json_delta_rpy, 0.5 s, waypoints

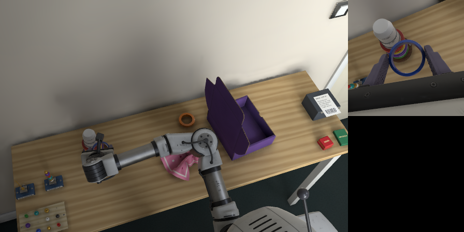R 732 341 190, 70 -8 -71, -12 -99 -1, 68. Base. Camera 77 261 1359, 52 -17 -84, -28 -96 2

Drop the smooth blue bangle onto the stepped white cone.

{"arm": {"position": {"x": 88.8, "y": 34.7, "z": 13.6}, "rotation": {"roll": 0.0, "pitch": -1.8, "yaw": -3.5}, "grip": 0.50}}
